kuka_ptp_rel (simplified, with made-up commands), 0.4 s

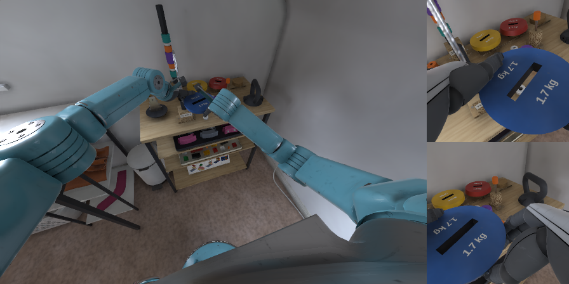R joints 47 20 -37 105 1 -91 109, 624 -160 144, 52 41 -75, 53 -84 -9, 36, tips 10 22 124, 20 75 126, 4 72 125. L joints 90 -4 -83 38 81 -51 42, 662 -84 137, -21 -41 -89, -98 16 15, 0, tips 64 -96 79, 23 -81 104, 4 -84 111. Torso joints 265. Base. Camera 159 -26 533, 59 -20 -78, -32 -95 0

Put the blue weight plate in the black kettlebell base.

R: PTP_REL {A1 -0.26, A2 0.38, A3 0.29, A4 0.33, A5 0.27, A6 0.17, A7 -0.02}
R: GRIP(33.0)
L: PTP_REL {A1 0.10, A2 -0.42, A3 -0.13, A4 -0.28, A5 -0.15, A6 -0.06, A7 0.22}
L: SET_index({index_x 0.8, index_y 0.3, index_z 1.0})
SET_base({forward 20.2, left 83.7, turn_left 11.57})
